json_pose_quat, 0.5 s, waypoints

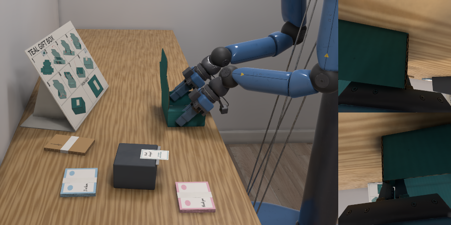R 459 -151 843, 74 -1 -68, -2 100 -5, 10. L 457 26 824, 71 1 -70, -2 100 0, 10. Base. Camera 667 1430 1492, -11 -90 -41, -99 10 4
{"right": {"position": [0.459, -0.151, 0.843], "rotation": [0.402, -0.020, 0.915, -0.016], "gripper": 0.010}, "left": {"position": [0.457, 0.026, 0.824], "rotation": [0.386, -0.008, 0.922, 0.005], "gripper": 0.010}, "base": [0.000, 0.000, 0.000]}

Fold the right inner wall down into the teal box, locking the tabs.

{"right": {"position": [0.463, -0.156, 0.817], "rotation": [0.414, -0.017, 0.910, -0.022], "gripper": 0.008}, "left": {"position": [0.457, 0.026, 0.822], "rotation": [0.393, -0.007, 0.920, 0.001], "gripper": 0.001}}
